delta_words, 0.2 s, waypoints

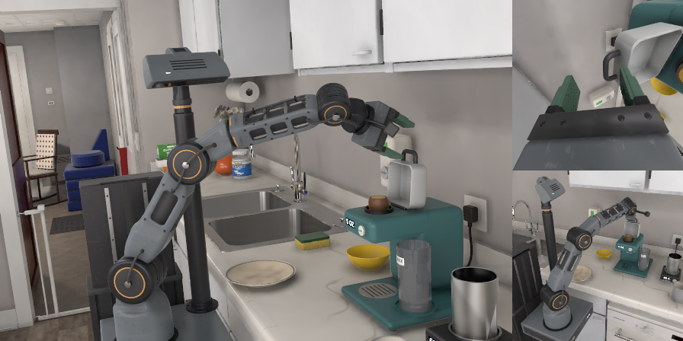R 312 177 1248, 81 50 30, -43 86 -25, 66. Camera 550, -1 18 98, 100 7 0

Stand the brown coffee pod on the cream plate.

R left 32 down 13 near 10 tipnear 11 ccw 12 tipleft 4
